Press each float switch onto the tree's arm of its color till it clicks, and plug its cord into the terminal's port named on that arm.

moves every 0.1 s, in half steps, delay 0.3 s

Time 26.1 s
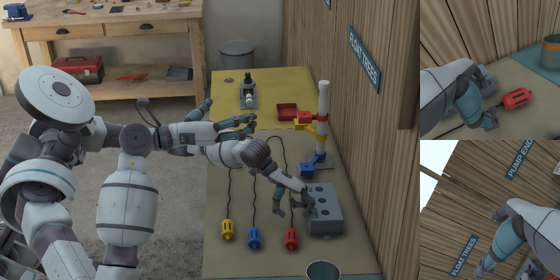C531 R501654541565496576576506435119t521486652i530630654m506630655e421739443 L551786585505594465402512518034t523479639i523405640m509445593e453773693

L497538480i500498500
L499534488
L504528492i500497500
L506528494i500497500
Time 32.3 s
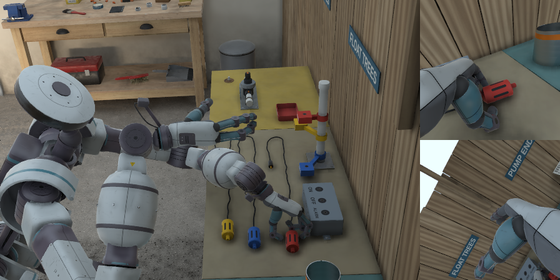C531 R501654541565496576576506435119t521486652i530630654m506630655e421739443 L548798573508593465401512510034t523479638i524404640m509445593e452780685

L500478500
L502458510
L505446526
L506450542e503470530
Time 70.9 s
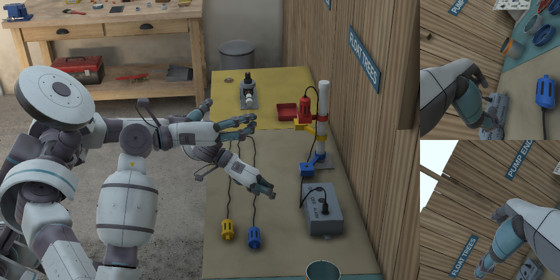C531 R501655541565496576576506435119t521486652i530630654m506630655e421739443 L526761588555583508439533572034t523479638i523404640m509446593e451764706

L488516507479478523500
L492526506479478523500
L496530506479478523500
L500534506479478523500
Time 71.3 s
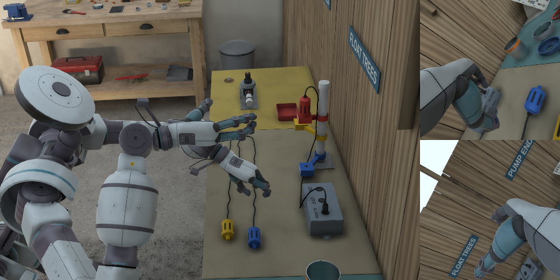C531 R501654541565496576576506435119t521486652i530630654m506630655e421739443 L520763589539592502423531556034t523479638i523404640m509446593e450769703

L502536508481478525500e490526492
L502536510481478525500e490526494
L500536508479476523500e486530495
L498536508479476523500
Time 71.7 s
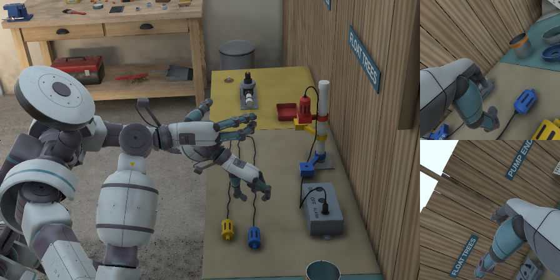C531 R501654541565496576576506435119t521486652i530630654m506630655e421739443 L519769590523597492411524538034t523479638i523404640m509446593e448775701

L500534508479478523500
L500532506481482521500
L500530506485482517500
L500524506489486515500
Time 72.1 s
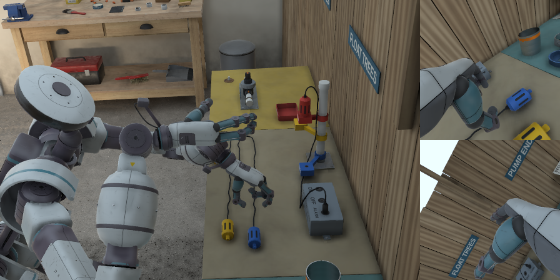C531 R501654541565496576576506435119t521486652i530630654m506630655e421739443 L518778591506597478402510518034t523479638i523404640m509446593e445782700

L500518504490490510500
L500510502494494506500
hold
hold
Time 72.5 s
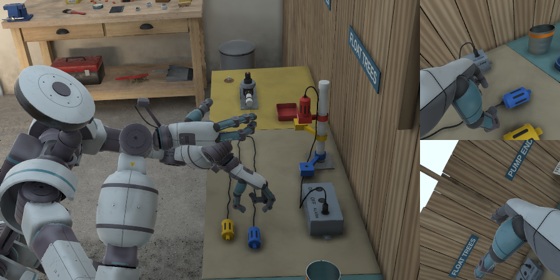C531 R501654541565496576576506435119t521486652i530630654m506630655e421739443 L518782592499595470400501508034t523479638i523404640m509446593e442787699

L499508488
L497518474
L496532458500498500500
L498540452
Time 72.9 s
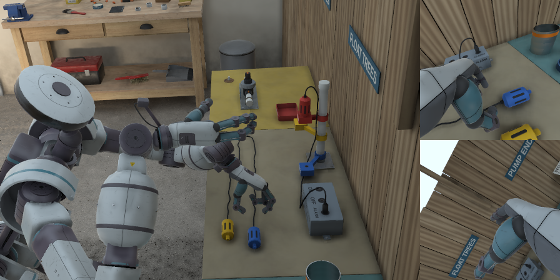C531 R501654541565496576576506435119t521486652i530630654m506630655e421739443 L518783592498595468400500506034t523479638i523404640m509446593e442788698

L496542458
L499536470
L497530480
L499526488e494508498
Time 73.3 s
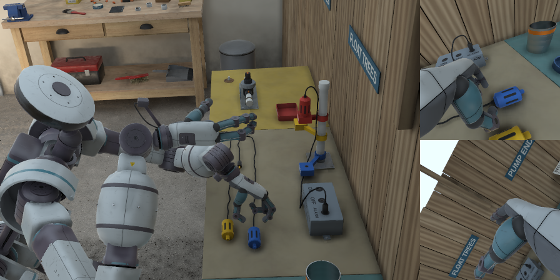C531 R501654541565496576576506435119t521486652i530630654m506630655e421739443 L518790583498595468400500505034t523479638i523404640m509446593e442792692

L500520494e496506502
L500514496e496506500
L500510496e496506498
Le498502500
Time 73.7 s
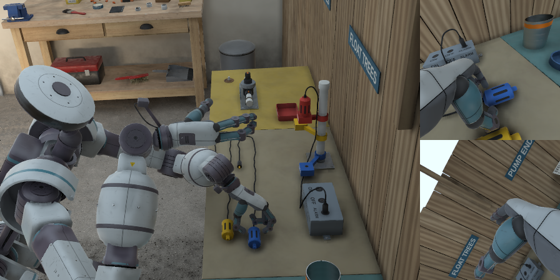C531 R501654541565496576576506435119t521486652i530630654m506630655e421739443 L517796580498595468400500505034t523479638i523404640m509446593e441794690

hold
hold
hold
Lt500498497i500502497
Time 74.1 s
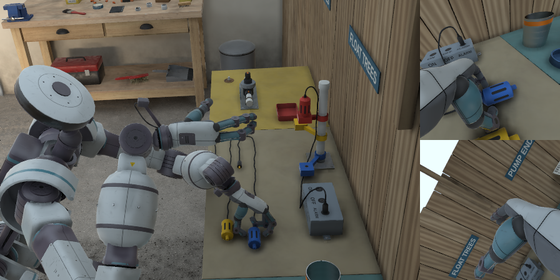C531 R501654541565496576576506435119t521486652i530630654m506630655e421739443 L517798579498595468400500505034t523479638i523404640m509446593e441795690

Lt501495495i502505495
Li501505496
Lt501496498i501504498
Lt500498499i500504499
Li501505500
Lt500498500i501505500
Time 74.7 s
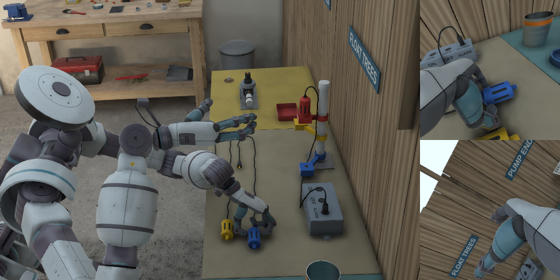C531 R501654541565496576576506435119t521486652i530630654m506630655e421739443 L517798579498595468400500505027t524475634i525409635m509446593e441795690

Lt500496500i501505500
Lt500498499i500502499
Lt501492498i501507497m500500497
Lt501486495i502513494m500501496
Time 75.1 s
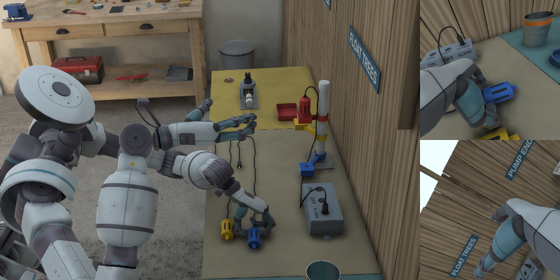C531 R501654541565496576576506435119t521486652i530630654m506630655e421739443 L517798579498595468400500505022t524473633i526415635m509446593e441795690

Lt501484495i502515494m500501496
L498494500500500498500t501484495i502516494m500500496
L494474500506502496500i503516494m500500496
L490448502512506491500m500500496
L495428512517514485500m500500496
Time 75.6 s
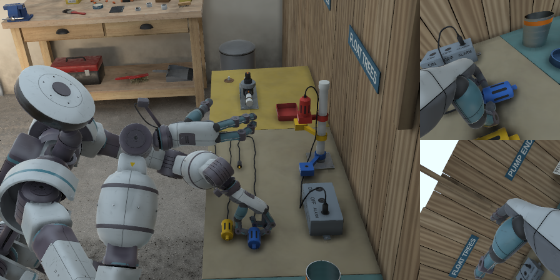C531 R501654541565496576576506435119t521486652i530630654m506630655e421739443 L517798579498595468400500505019t524470633i525415634m509446589e441795690

L503422528523518483500e533434524
L516434547527520481500m500500496
L529450561529520479500
L537466570527520481500
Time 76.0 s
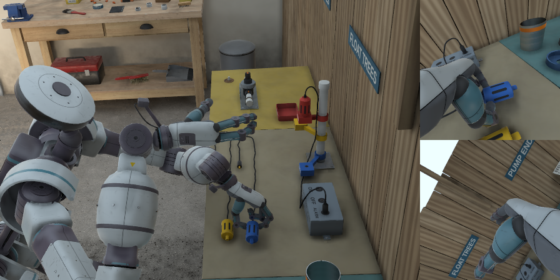C531 R501654541565496576576506435119t521486652i530630654m506630655e421739443 L516787581504597477401507512019t524470633i526415635m509446583e446786692

L541468572527518481500m500499498
L542472574527518481500
L540472574527520479500e487456561
L540474576527520479500e483456563
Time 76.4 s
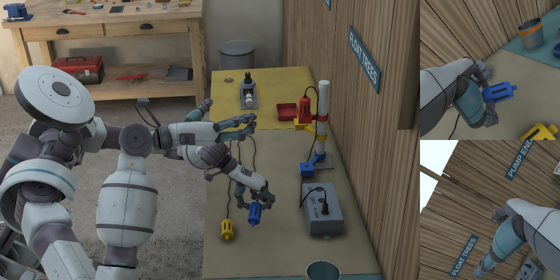C531 R501654541565496576576506435119t521486652i530630654m506630655e421739443 L524776597519598498406518530019t524470633i526415635m509446580e448775702

L540474576527520479500e481460559
L540474574525520479500e477466555
L540476574525520479500e472468553
L540474576527518479500e472468551
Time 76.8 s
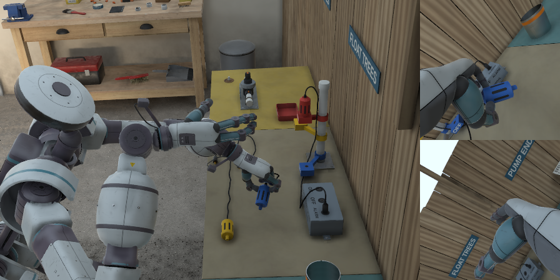C531 R501654541565496576576506435119t521486652i530630654m506630655e421739443 L532771611532594512414524545019t524470633i526415635m509445579e444766714

L540474576527518479500e470468549
L540476576527520481500
L540476576527520481500
L540476576527520479500
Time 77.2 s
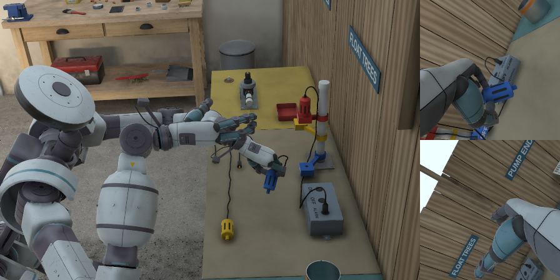C531 R501654541565496576576506435119t521486652i530630654m506630655e421739443 L542765629551582525427525564019t524470633i526415635m509445579e439759725

L540476576527520479500
L542478576527520479500
L543482572527520479500e470472537
L549490564527518479500e475478529
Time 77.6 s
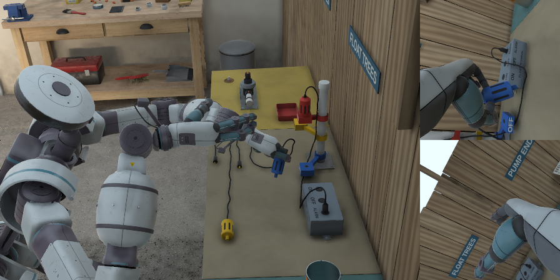C531 R501654541565496576576506435119t521486652i530630654m506630655e421739443 L551759646566568532441520578019t524470633i526415635m509445579e432753735

L555498553525518479500e485484517
L558510537525518481500
L557516527523516483500
L551520516519514485500
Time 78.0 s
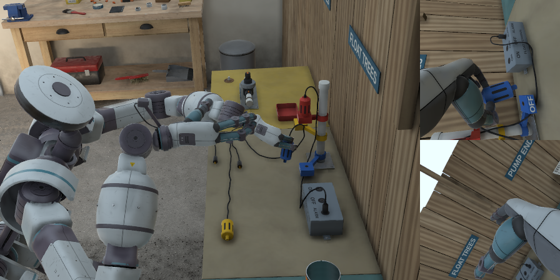C531 R501654541565496576576506435119t521486652i530630654m506630655e421739443 L561756658578552534453513587019t524470633i526415635m509445579e427749740

L543518510515512487500
L532514504512508491500
L524510503508506494500
L514504501
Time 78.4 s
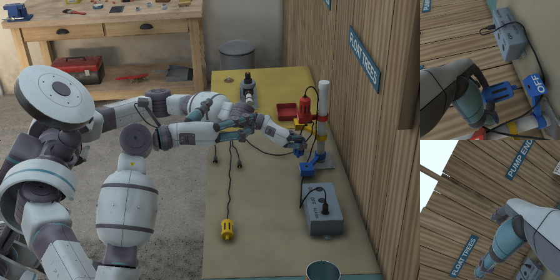C531 R501655541565496576576506435119t521486652i530630654m506630655e421739443 L572759663587537532465504593019t524469633i526415635m509445579e429748739

L504502500
hold
hold
L500506498500500498500
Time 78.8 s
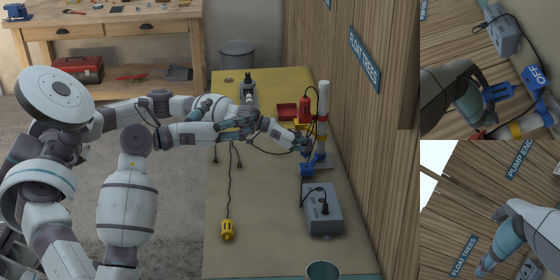C531 R501654541565496576576506435119t521486652i530630654m506630655e421739443 L577760664590533530468501595019t524469633i526415635m509445579e430748738

L502514496498500498500
L504524494496500498500t502485495m500499500
L504526496
L502526498498500498500
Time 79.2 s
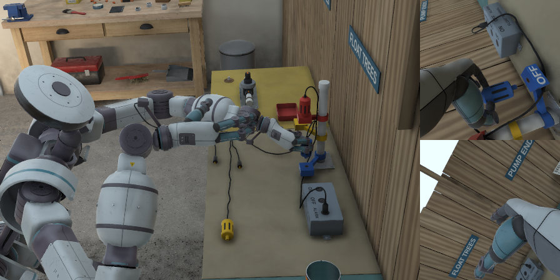C531 R501654541565496576576506435119t521486652i530630654m506630655e421739443 L577762663590532530468501595019t524469633i526415635m509445579e430750738

L500520500
L500516500500500498500
L500512500
L500512500
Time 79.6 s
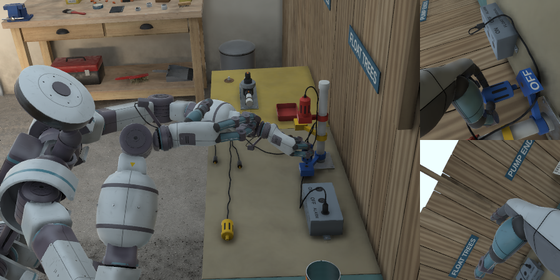C531 R501655541565496576576506435119t521486652i530630654m506630655e421739443 L578767663590532529468504595020t525470633i526415635m509444579e429754737

L500508500
L500508500
L500508500
L500508500
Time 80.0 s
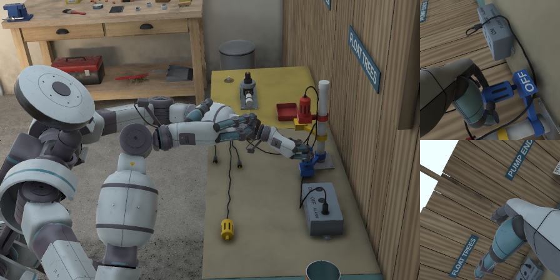C531 R501654541565496576576506435119t521486652i530630654m506630655e421739443 L578769663590531529468503595020t525470633i526415635m509444579e429756736

L498508498
hold
hold
hold
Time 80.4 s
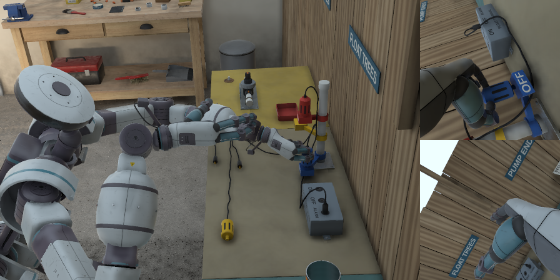C531 R501654541565496576576506435119t521486652i530630654m506630655e421739443 L578771663590531529468503595020t525470633i526415635m509444579e429757736

L500502500t503477491i504524489
L500508502t504471487i505528485
L500514502t504470487i505529485
L500514502i505529485
L500512502
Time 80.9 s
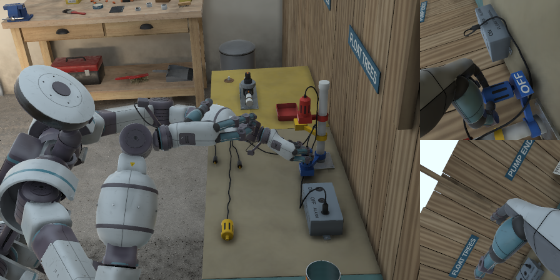C531 R501654541565496576576506435119t521486652i530630654m506630655e421739443 L578772663590531529468503595019t525469633i526416635m509444579e429757736

L500516502
L500520504
L500524504
L502526504
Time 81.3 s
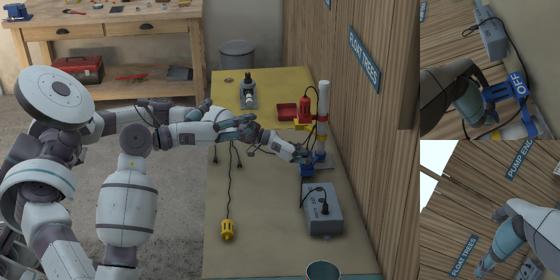C531 R501654541565496576576506435119t521486652i530630654m506630655e421739443 L578773663591531529468504595019t524469633i526416635m509444579e428759736

L502528504
Lt504470486i506530484
hold
L500526506
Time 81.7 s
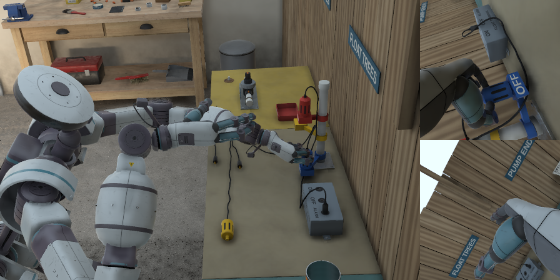C531 R500654541565496576576506435119t521486652i530630654m506630655e421739443 L578774663591531529468505595019t523469633i525415635m509444579e428759736

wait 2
L502508502
L500512502
L500508502
L500504502
hold
